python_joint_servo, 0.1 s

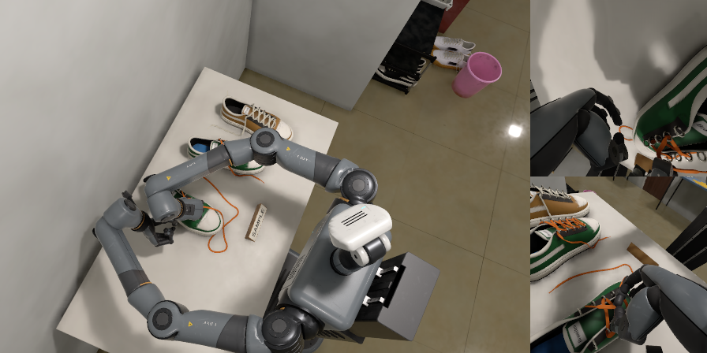R joints 78 18 -74 61 -100 107 33, 525 7 107, 36 -8 -93, -83 -48 -28, 0, tips 18 38 108, 24 51 110, 6 45 64, -14 43 56. L joints 64 38 -68 53 -77 106 -85, 513 85 99, -62 -67 -42, 16 -63 76, 3, tips 17 -32 107, 25 -60 109, 6 -44 75, -13 -40 67. Torso joints 658. Base. Camera 238 274 1452, 8 -35 -93, -86 -50 11
right.servo_j([1.362, 0.323, -1.294, 1.062, -1.747, 1.873, 0.581])
right.gripper.move(0.000)
right.move_thumb(0.018, 0.038, 0.108)
right.move_index(0.024, 0.051, 0.110)
right.move_middle(0.006, 0.045, 0.064)
right.move_ring(-0.014, 0.043, 0.056)
left.servo_j([1.118, 0.666, -1.183, 0.926, -1.339, 1.842, -1.475])
left.gripper.move(0.003)
left.move_thumb(0.017, -0.032, 0.107)
left.move_index(0.025, -0.060, 0.109)
left.move_middle(0.006, -0.044, 0.075)
left.move_ring(-0.013, -0.040, 0.067)
torso.move(0.658)
base.move(0.000, 0.000, 0.000)

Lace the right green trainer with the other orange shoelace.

right.servo_j([1.384, 0.296, -1.359, 1.007, -1.707, 1.822, 0.562])
right.move_thumb(0.018, 0.044, 0.105)
right.move_index(0.024, 0.045, 0.106)
right.move_middle(0.006, 0.045, 0.063)
right.move_ring(-0.013, 0.042, 0.057)
left.servo_j([1.117, 0.665, -1.182, 0.924, -1.338, 1.842, -1.477])
left.gripper.move(0.004)
left.move_thumb(0.018, -0.032, 0.108)
left.move_middle(0.006, -0.044, 0.074)
left.move_ring(-0.013, -0.041, 0.067)
